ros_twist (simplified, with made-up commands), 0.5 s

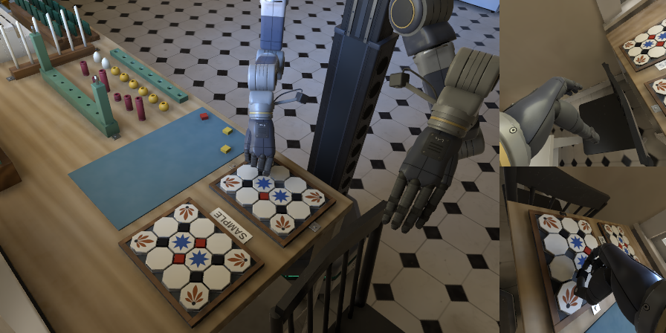R 389 70 29, 0 0 -100, 70 71 0, 9, tips 18 30 107, 18 62 108, 7 45 63, -10 43 56, -22 42 51. L 422 420 231, 0 0 -100, -98 -19 0, 96, tips 15 12 123, 21 -106 124, 4 -106 125, -13 -107 122, -28 -104 102. Base. Camera 952 539 741, -53 -49 -69, -71 71 4

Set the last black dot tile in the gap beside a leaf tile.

right_twist: {linear: {x: -0.003, y: -0.001, z: -0.024}, angular: {x: 0.18, y: 0.49, z: 0.02}}
right_gripper: {position: 0.000}
right_thumb: {thumb_x: 0.000, thumb_y: 0.000, thumb_z: 0.000}
right_index: {index_x: 0.000, index_y: 0.000, index_z: 0.000}
right_middle: {middle_x: 0.000, middle_y: 0.000, middle_z: 0.000}
right_ring: {ring_x: 0.000, ring_y: 0.000, ring_z: 0.000}
right_little: {little_x: 0.000, little_y: 0.000, little_z: 0.000}
left_twist: {linear: {x: 0.000, y: 0.000, z: 0.000}, angular: {x: 0.00, y: 0.00, z: 0.00}}
left_gripper: {position: 0.096}
left_thumb: {thumb_x: 0.000, thumb_y: 0.000, thumb_z: 0.000}
left_index: {index_x: 0.000, index_y: 0.000, index_z: 0.000}
left_middle: {middle_x: 0.000, middle_y: 0.000, middle_z: 0.000}
left_ring: {ring_x: 0.000, ring_y: 0.000, ring_z: 0.000}
left_little: {little_x: 0.000, little_y: 0.000, little_z: 0.000}
cmd_vel: {linear: {x: 0.000, y: 0.000}, angular: {z: 0.000}}
